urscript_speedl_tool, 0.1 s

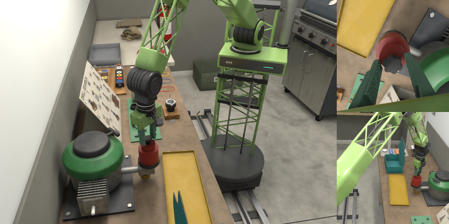R -77 643 805, 0 100 0, -65 0 -76, 44. Base. Camera 842, 0 54 84, 100 0 0

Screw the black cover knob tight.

speedl(in_tool([0.000, 0.000, 0.000, 0.00, 0.00, 0.04]), a=5)
rq_move(245)
set_base([0.000, 0.000, 0.00])
